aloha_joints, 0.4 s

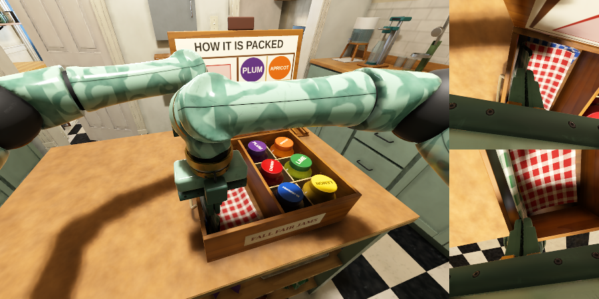R joints 117 10 -90 107 138 -107 116, 397 23 135, 1 0 -100, 27 -96 0, 2. L joints 116 17 -97 75 138 -109 109, 580 76 133, 1 1 -100, 28 -96 0, 2. Torso joints 231. Base. Head 0 38. Camera 200 1 437, 79 0 -62, 0 -100 0
[2.026, 0.290, -1.698, 1.313, 2.404, -1.909, 1.904, 0.02, 2.043, 0.172, -1.569, 1.871, 2.404, -1.872, 2.018, 0.02, 0.231, 0.000, 0.000, 0.000, 0.001, 0.665]

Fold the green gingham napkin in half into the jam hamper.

[2.029, 0.251, -1.697, 1.268, 2.414, -1.917, 1.903, 0.00, 2.051, 0.210, -1.567, 1.891, 2.416, -1.878, 2.003, 0.00, 0.231, 0.000, 0.000, 0.000, 0.004, 0.664]
